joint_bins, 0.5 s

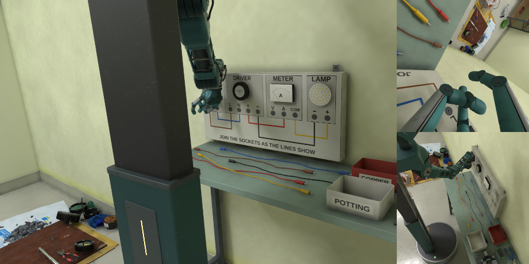R joints -30 40 59 5 -96 -58, 525 373 1029, 2 72 -69, 1 69 72, 32, tips 0 29 107, 19 11 153, -19 11 153. Torso joints 836. Base. Camera -645 -620 1357, 73 63 -26, 63 -77 -9

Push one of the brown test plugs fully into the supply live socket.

128 128 127 128 129 128 54 128 128 128 128 128 128 128 128 128 104 128 128 128
